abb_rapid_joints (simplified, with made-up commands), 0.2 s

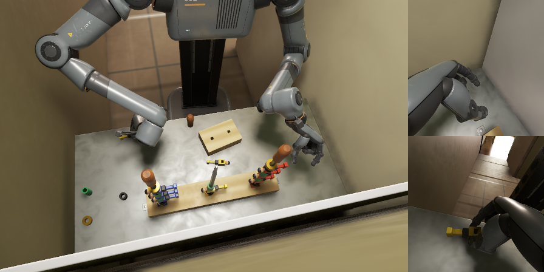R joints 36 67 -71 119 79 -101 -105, 325 -316 29, 5 -41 -91, -99 7 -9, 5, tips 15 30 123, 25 58 125, 6 43 71, -13 40 63. L joints 1 30 -25 121 -18 -91 132, 543 279 167, 66 -16 -73, -9 -99 14, 29, tips 17 -15 123, 26 -78 125, 6 -43 75, -13 -40 66. Torso joints 616. Camera 770 -117 949, -40 8 -91, 10 99 4
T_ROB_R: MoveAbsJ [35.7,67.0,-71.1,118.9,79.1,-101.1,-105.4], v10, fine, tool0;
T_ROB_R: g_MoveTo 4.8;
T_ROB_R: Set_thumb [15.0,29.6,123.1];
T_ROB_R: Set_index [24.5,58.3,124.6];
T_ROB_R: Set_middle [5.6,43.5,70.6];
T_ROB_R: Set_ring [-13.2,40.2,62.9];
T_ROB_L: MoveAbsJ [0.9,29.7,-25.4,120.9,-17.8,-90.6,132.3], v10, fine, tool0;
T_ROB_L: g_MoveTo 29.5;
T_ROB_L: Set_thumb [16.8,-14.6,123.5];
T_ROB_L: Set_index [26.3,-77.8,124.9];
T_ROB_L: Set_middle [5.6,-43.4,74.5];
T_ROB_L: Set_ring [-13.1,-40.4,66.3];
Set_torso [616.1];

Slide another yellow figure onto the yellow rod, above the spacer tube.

T_ROB_R: MoveAbsJ [36.2,68.7,-69.4,120.6,81.7,-102.0,-104.1], v80, fine, tool0;
T_ROB_R: g_MoveTo 0.0;
T_ROB_R: Set_thumb [18.5,45.2,119.3];
T_ROB_R: Set_index [23.6,42.8,118.9];
T_ROB_R: Set_middle [5.6,43.5,67.6];
T_ROB_R: Set_ring [-13.2,40.2,60.2];
T_ROB_L: Set_thumb [16.9,-14.7,123.5];
T_ROB_L: Set_index [26.3,-77.6,124.9];
T_ROB_L: Set_middle [5.6,-43.7,74.3];
T_ROB_L: Set_ring [-13.2,-40.3,66.3];
